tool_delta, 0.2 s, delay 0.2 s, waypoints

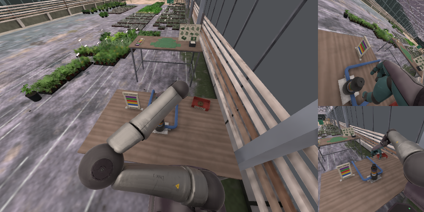R 14 488 425, 1 100 0, -52 0 86, 36, tips 15 12 124, 15 82 126, 6 44 74, -10 40 66, -22 40 60. Base. Camera 778, 0 75 66, 100 0 0

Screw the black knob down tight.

R499506514500500458501t500500500i500500500m499500500r500499500l501500499
